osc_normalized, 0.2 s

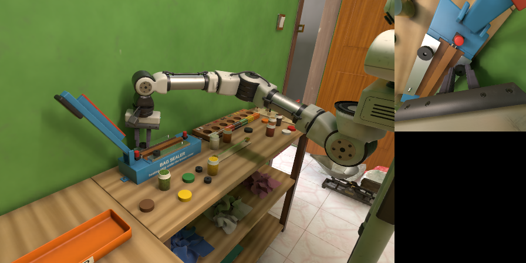R 804 305 86, 13 -1 -99, 67 74 8, 25. Base. Camera 149 743 495, 61 -67 -42, -73 -68 4

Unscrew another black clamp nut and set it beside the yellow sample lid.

[0.000, 0.000, -0.002, -0.099, 0.006, 0.685, 0.73, 0.000, 0.000, 0.000]
